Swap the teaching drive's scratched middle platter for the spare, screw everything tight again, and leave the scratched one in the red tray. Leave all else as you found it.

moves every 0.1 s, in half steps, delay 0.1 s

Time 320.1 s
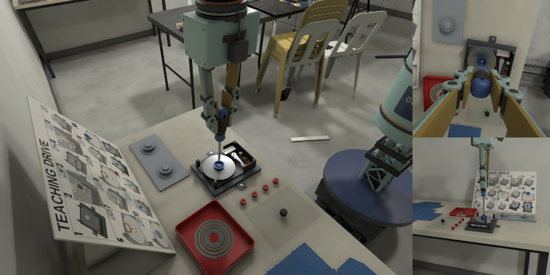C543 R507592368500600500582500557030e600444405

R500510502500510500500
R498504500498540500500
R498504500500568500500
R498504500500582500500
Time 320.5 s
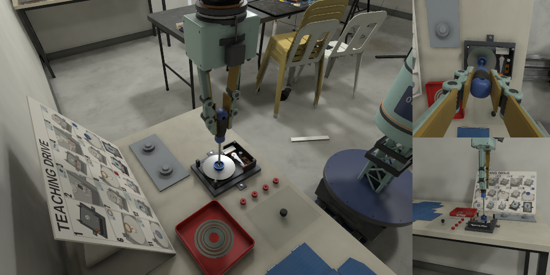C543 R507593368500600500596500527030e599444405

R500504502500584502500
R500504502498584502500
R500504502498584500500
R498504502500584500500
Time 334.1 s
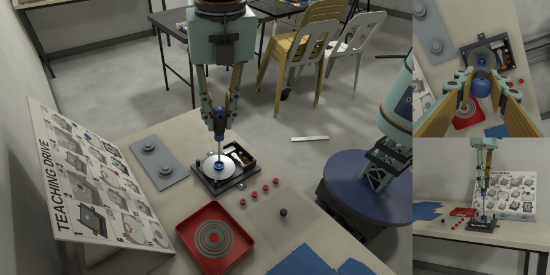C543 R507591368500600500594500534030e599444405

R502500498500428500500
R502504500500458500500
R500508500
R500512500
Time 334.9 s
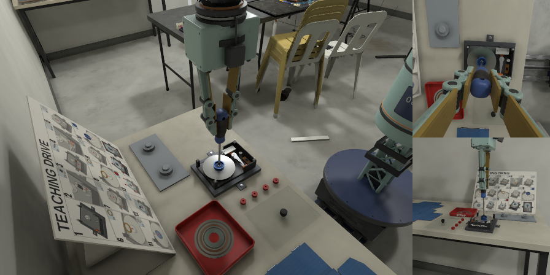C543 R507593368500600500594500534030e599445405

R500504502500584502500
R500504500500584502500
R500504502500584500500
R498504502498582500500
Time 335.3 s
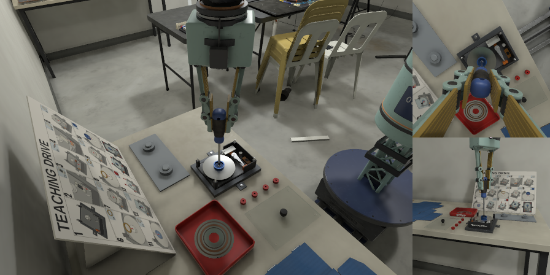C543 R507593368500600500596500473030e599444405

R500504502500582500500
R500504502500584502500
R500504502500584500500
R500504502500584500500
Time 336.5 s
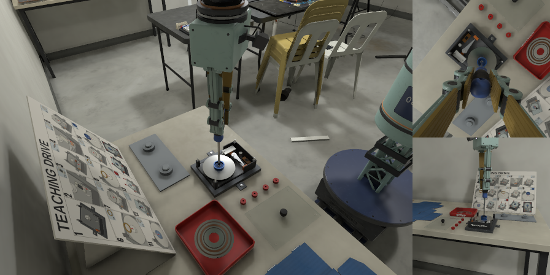C543 R507593369500600500449500414030e599444405

R502504500498582500500
R502504500498584500500
R500504500498584500500
R502504498500582500500
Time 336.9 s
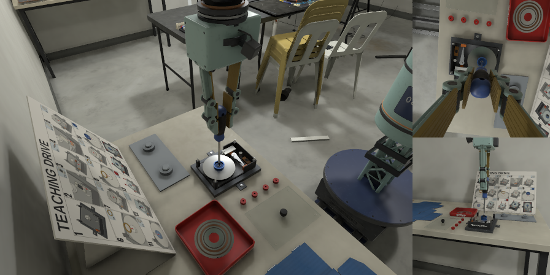C543 R508593369500600500409500459030e600444405

R502504498500582500500
R502504498498584500500
R500504500498584500500
R500504498498584500500
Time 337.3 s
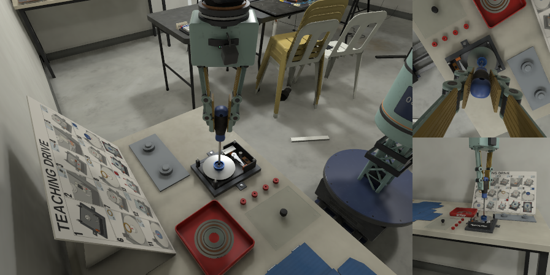C543 R508593369500600500402500519030e600444405

R500504498500584500500
R500504498500582500500
R500504498498582500500
R500504500498568500500
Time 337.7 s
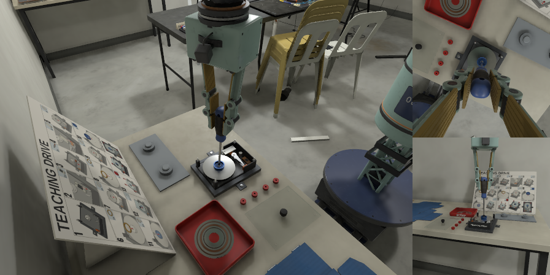C543 R508593368500600501430500572030e599444405

R500504500498536500500
hold
R500504498500502500500
hold
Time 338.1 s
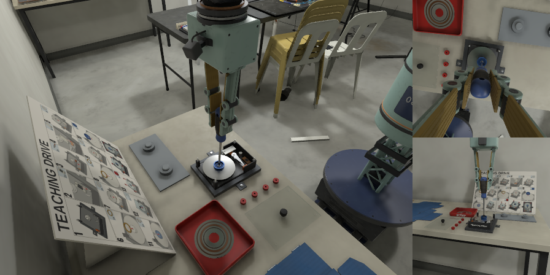C543 R508593368500600500443500582030e599444405

hold
R500494500
R500484500498494500500
R502484500498466500500
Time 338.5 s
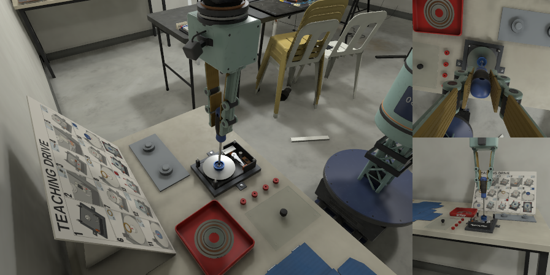C543 R508592368500600500441500581030e600443405

R502492502500434500500
R500500502500420500500
R500500502500418500500
R500500502500418500500
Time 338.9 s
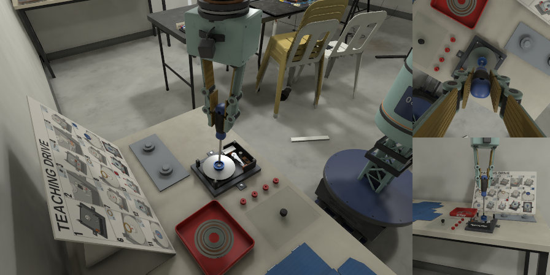C543 R508591368500600500405500532030e600443405

R500500502500418500500
R500500502500420500500
R498500502500418500500
R498500502500418500500
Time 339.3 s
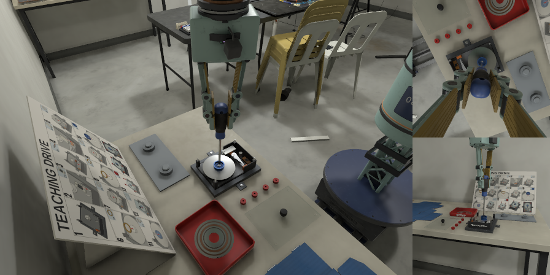C543 R508591369500600500402500480030e600443406

R498500502502418500500
R500500502502418500500
R500500500500418500500
R498500500500418500500
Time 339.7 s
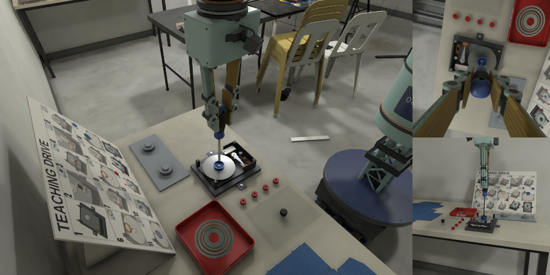C543 R508591369500600500431500427030e600443405

R498500500500418500500
R498500500500418500500
R498498500500418500500
R498500500500418500500
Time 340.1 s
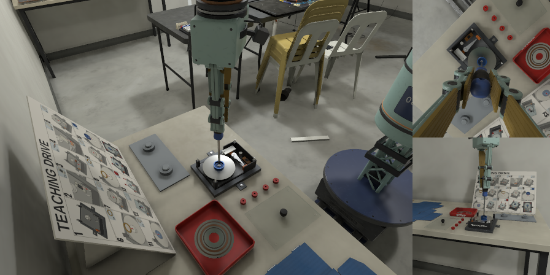C543 R507591369500600500493500400030e600443405

R498500500500418500500
R498500498500418500500
R500500498500418500500
R500500498500418500500
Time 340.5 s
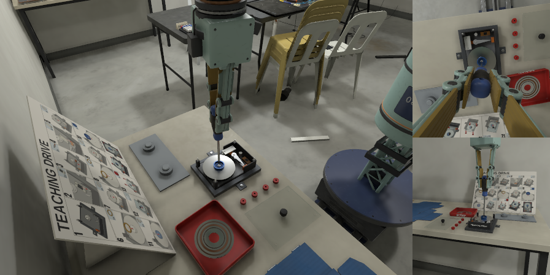C543 R507591369500600500545500411030e600443405

R498500500500418500500
R498500498500418500500
R500500498500418500500
R500500498500418500500
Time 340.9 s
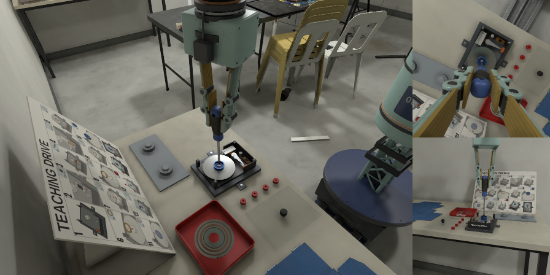C543 R507591368500600500588500453030e599444405

R500498498500418500500
R500500498500418500500
R502500498500420500500
R502500498500420502500
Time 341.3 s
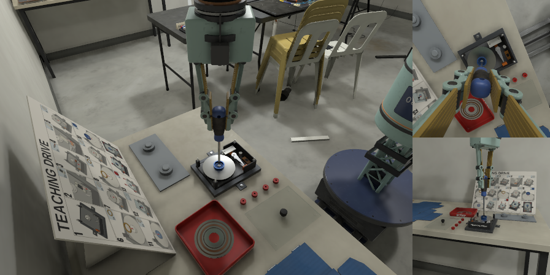C543 R507591368500600500598500519030e599444405

R502500498500418500500
R500500500500426500500
R500506500500458500500
R500510500
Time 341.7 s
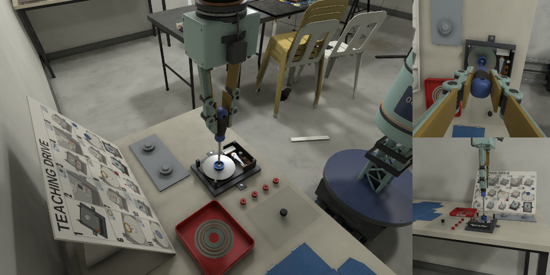C543 R507592368500600500582500557030e600444405

R500512500
R500510500500510500500
R500506500500540500500
R500506500500568500500
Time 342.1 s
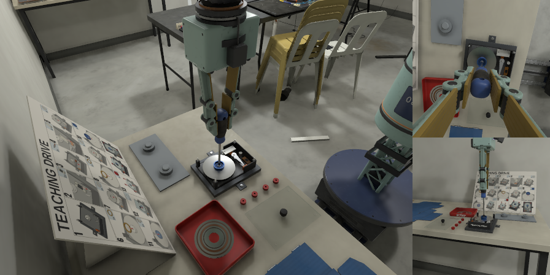C543 R507593368500600500588500547031e599445404

R498506502500580500500
R498506502498584500500
R500506502500586500500
R500506502500586502500
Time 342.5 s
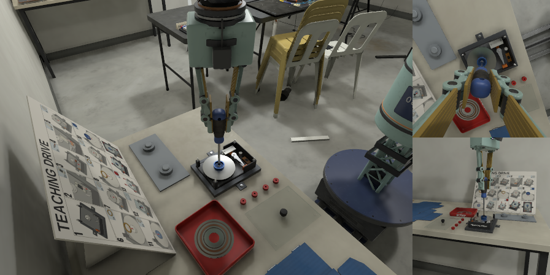C543 R507593368500600500598500481030e599445405

R500506502500584502500
R500506502500582500500
R500506502500582500500
R500506502500582500500
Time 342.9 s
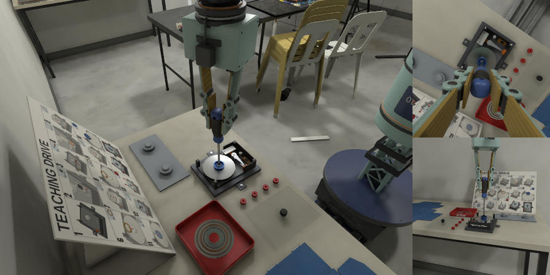C543 R507593368500600500570500428030e599445405

R502506502500584500500
R500506502500586500500
R502506502500586500500
R502506502500584500500
